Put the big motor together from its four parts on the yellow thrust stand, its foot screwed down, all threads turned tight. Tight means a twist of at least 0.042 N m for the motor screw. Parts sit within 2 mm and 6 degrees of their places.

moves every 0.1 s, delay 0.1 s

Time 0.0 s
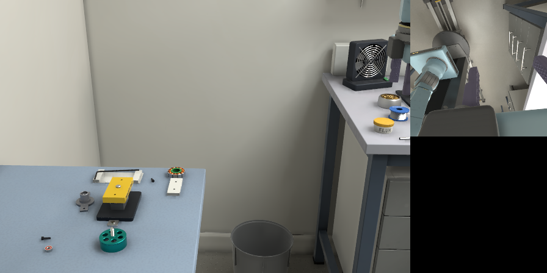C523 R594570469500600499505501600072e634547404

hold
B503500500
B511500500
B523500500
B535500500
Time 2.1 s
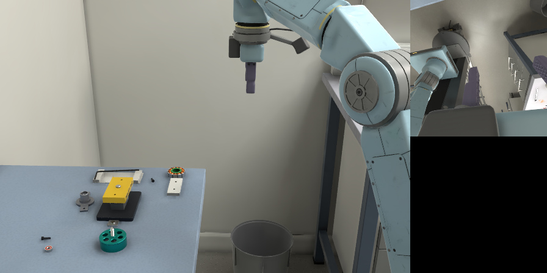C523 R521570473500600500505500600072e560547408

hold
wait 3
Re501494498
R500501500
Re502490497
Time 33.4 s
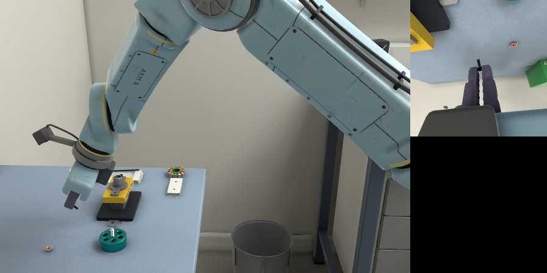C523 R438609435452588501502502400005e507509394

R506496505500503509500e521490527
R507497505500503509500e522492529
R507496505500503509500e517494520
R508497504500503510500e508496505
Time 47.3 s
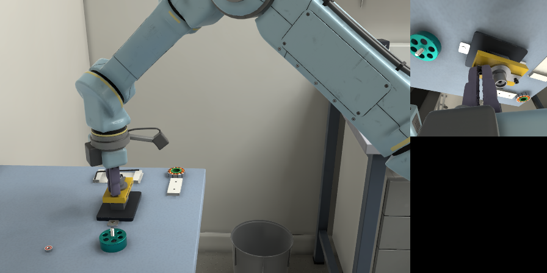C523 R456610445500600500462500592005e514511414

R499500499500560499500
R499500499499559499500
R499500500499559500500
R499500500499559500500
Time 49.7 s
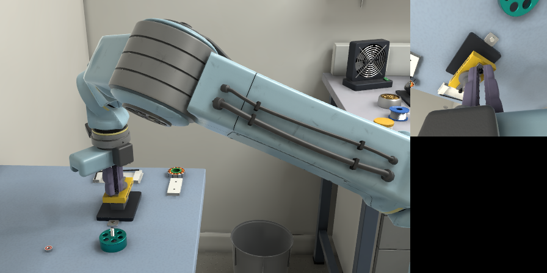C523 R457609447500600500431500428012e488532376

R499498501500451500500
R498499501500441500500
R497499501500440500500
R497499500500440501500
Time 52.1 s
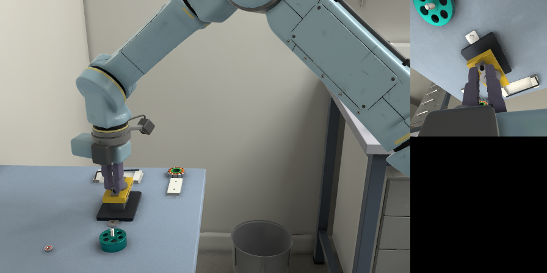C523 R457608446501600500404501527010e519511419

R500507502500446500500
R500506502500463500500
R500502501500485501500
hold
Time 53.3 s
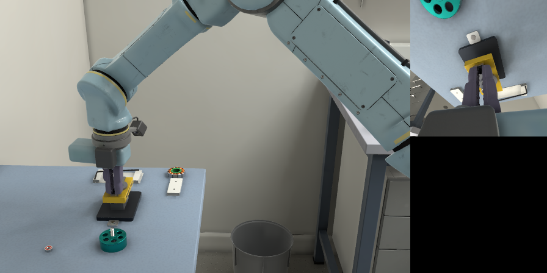C523 R457610446500600499404500529006e520512422

R499500498500559500500
R499500499500560500500
R499500499499560500500
R498500499499559500500
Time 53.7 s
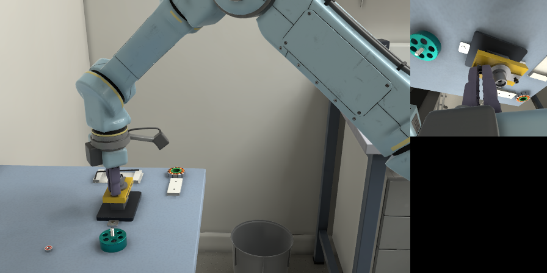C523 R456610445500600500462500593005e515511414

R498500499500559499500
R498500500500559499500e485503478
R498500500499560500500
R498500500499560500500
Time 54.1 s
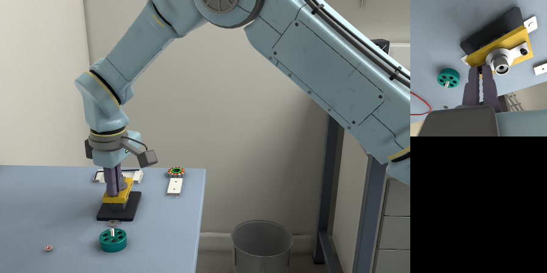C523 R456610446500600500549500587005e510512406

R499500500499560500500
R499501500500559499500
R499501501499559499500
R499501501499559500500
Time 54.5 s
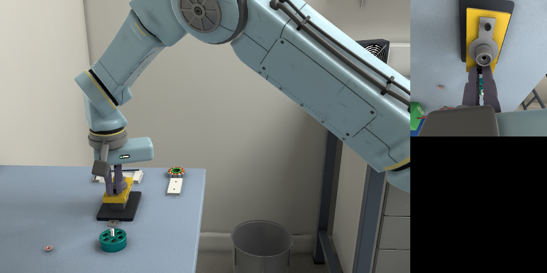C523 R456610446500600500599500516005e504514398

R500501501500559500500
R500501500500559500500
R500501500499559500500
R501501500499560500500
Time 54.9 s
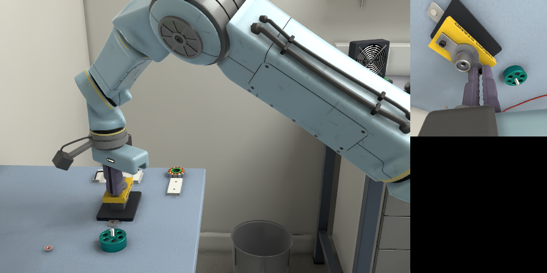C523 R456610447500600500574500433005e498518390

R501501500500560500500
R501501500500560500500
R501501499500560500500
R501501499500559500500
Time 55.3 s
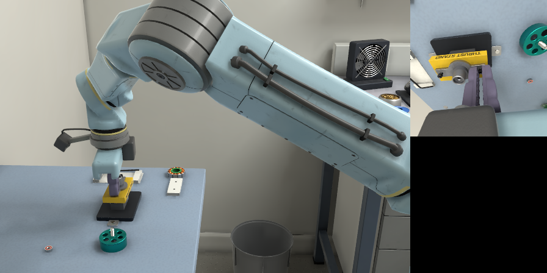C523 R456610447501600500493500400005e493524383

R501501499500558500500
R501501499500540500500
hold
hold
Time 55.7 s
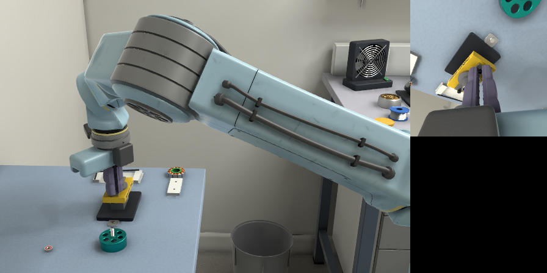C523 R457610447500600500431500427005e489532377

R500501499500500500500
hold
R500501499500499500510
R500498500500499500504
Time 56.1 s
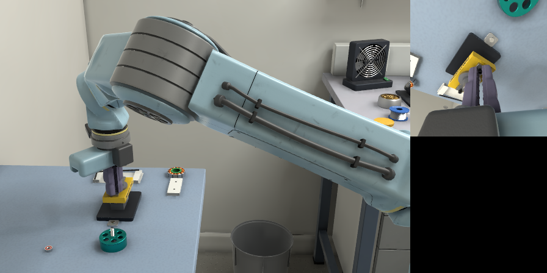C523 R457610447500600500431500428005e488532376

R501494500499498500500
R500494500499479500500
R499497501500455500500e508485511
R498498501500442501500
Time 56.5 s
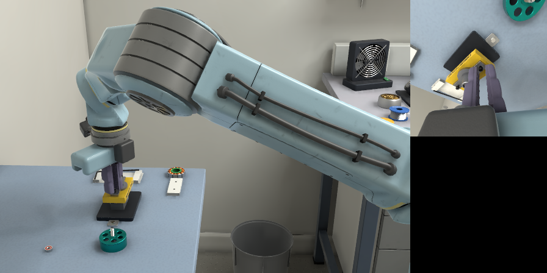C523 R457608447500600500447500415010e489530377

R498499501500440500500
R499500501500440500500
R498500500500440500500
R498500499500441500500
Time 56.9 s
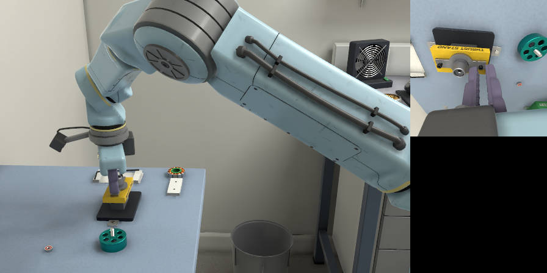C523 R456608447500600500535500406010e495522384

R498500498500441500500
R498500498500441500500
R499499498500441500500
R500499498500441500500
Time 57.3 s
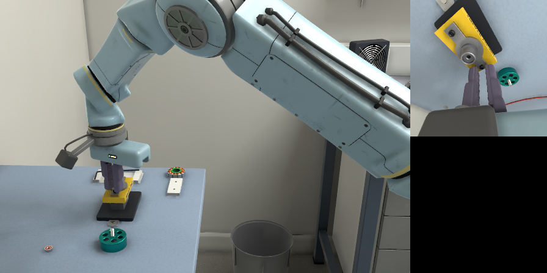C523 R455608446500600500595500469010e500516392

R500500497501441500500
R500500497501441500500
R501500497500441500500
R502500499500441500500
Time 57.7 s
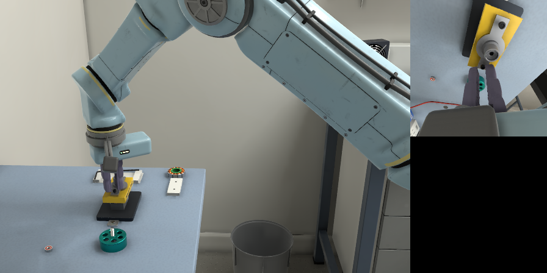C523 R455608445500600500583500555010e506512399

R502500499500441500500
R502500499500441500500
R503500500500441500500
R503500500501440500500
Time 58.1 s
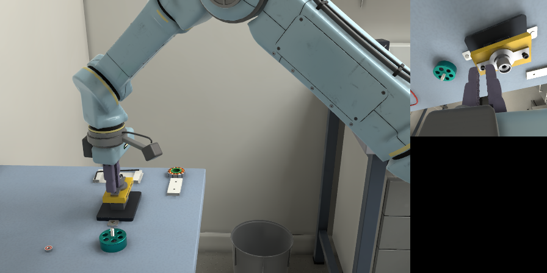C523 R456608445500600500509500600010e511510407

R503500500501440500500
R502500501500441500500
R502500503500442500500
R501500503500442500500
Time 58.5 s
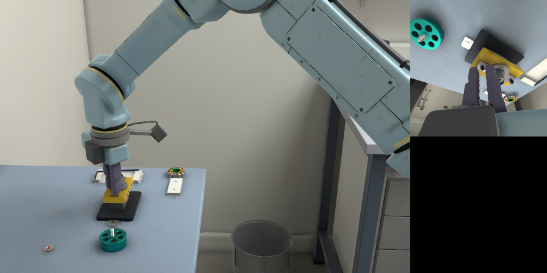C523 R457608445501600500428500569010e516510415

R501500502500442500500
R501503502500443500500
R500506502500444500500
R500506502500459500500
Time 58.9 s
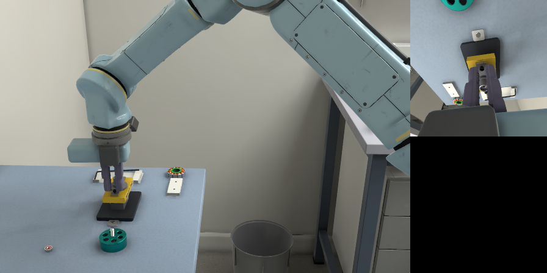C523 R457609446500600500401500489010e521512422

R500503501499482500500
R500500500499496500500
hold
R500500500500501500490
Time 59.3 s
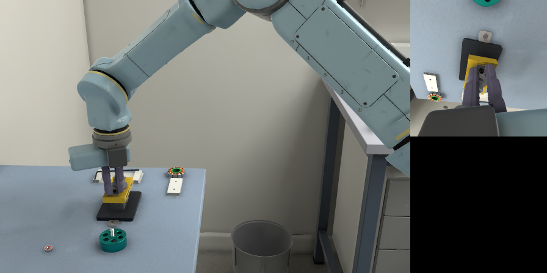C523 R457610446500600500407500463010e522514426

hold
R499500500
R500501500500515500500
R500501499500538500500
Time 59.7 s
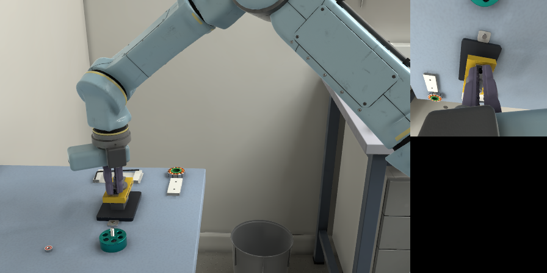C523 R457610446500600499406500466006e522514426

R500501499500552500500
R500501499500556500500
R500501499500557500500
R499500499500558499500
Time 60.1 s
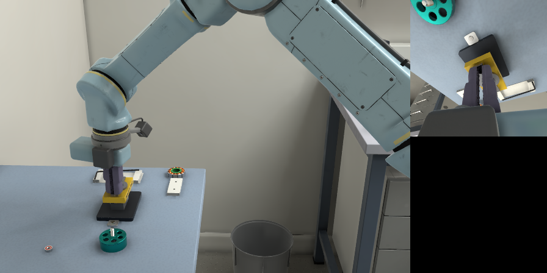C523 R457610446500600500409500541005e519512420

R499500499500559499500
R499500499500559500500
R499500499500559500500
R499500499500560500500
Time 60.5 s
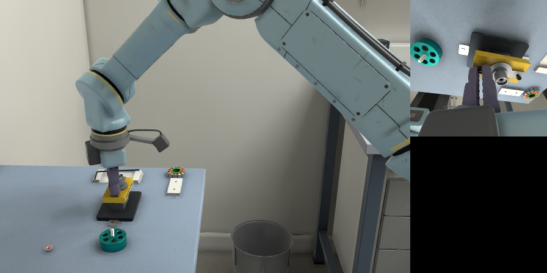C523 R456610445500600500475500597005e514511413

R498500499499560499500
R498501500499560499500
R499501500500558500500
R499501500500558500500e486506479
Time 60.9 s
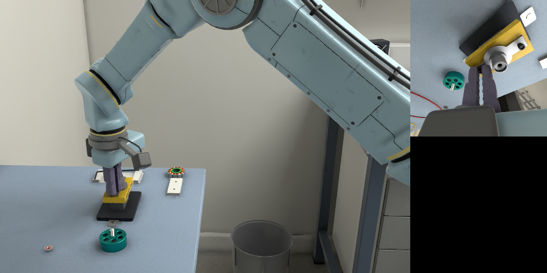C523 R456610446500600500560500580005e509512405

R499501500499560500500
R499501500499560500500
R499501501499559500500
R500501501499558500500
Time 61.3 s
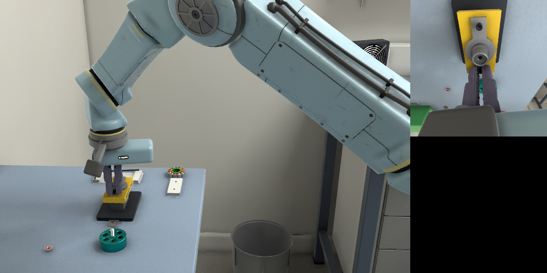C523 R456610446500600500600500502005e503514396

R500501501499559500500
R500501500499559500500
R500501500499559500500
R501501500499560500500
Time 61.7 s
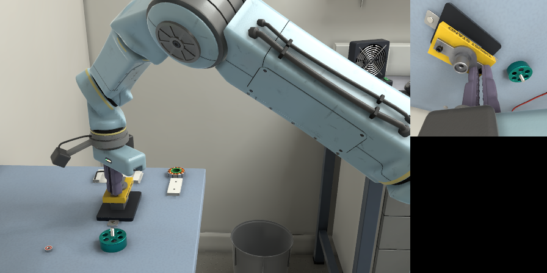C523 R456610447500600500565500424005e498519389

R501501500500560500500
R501501500500559500500
R501501499500559500500
R501501499499560500500
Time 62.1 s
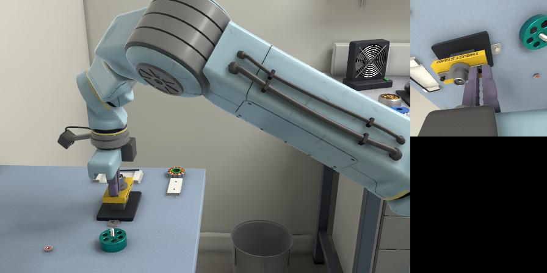C523 R456610447500600500481500402005e492525382

R501501499499549500500
R501501499500524500500
R500501500500507500500
hold
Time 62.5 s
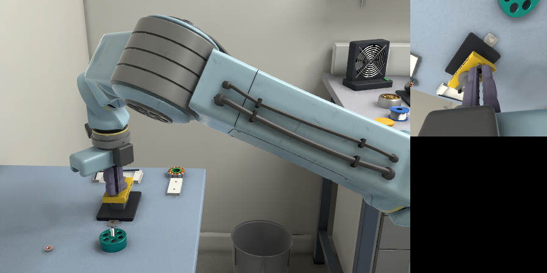C523 R457610447500600500431500427005e489532377

hold
R501497500500499500510
R501494500500495500504
R500494501500475500500
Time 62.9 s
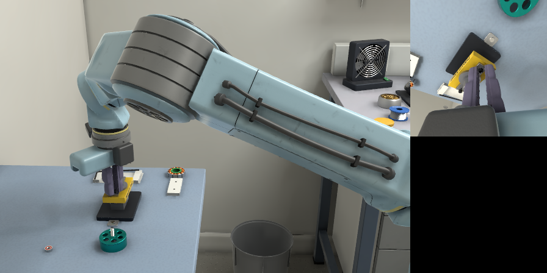C523 R457609447500600500432500427014e489532377

R499497502500453500500
R498499502500442500500
R497500500500441500500e510485515
R497500499500441500500
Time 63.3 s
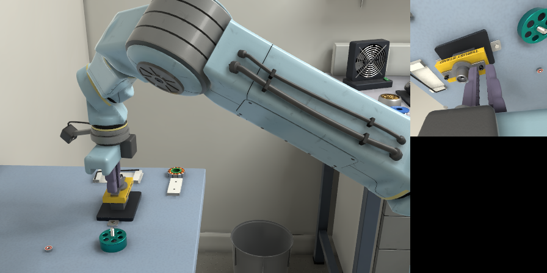C523 R456608447500600500495500400010e493525381

R498500500500441500500
R498500499500440500500
R498500498500440500500
R499499498500441500500
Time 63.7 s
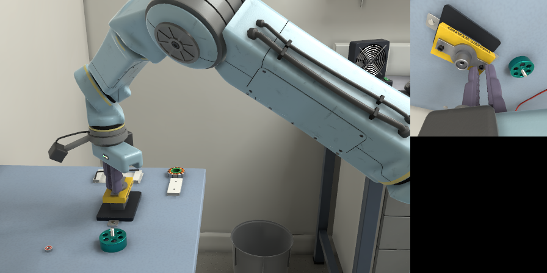C523 R455608447500600500575500434010e498519388

R499499498500441500500
R500500498500441500500
R500500497500442500500
R501500498500441501500
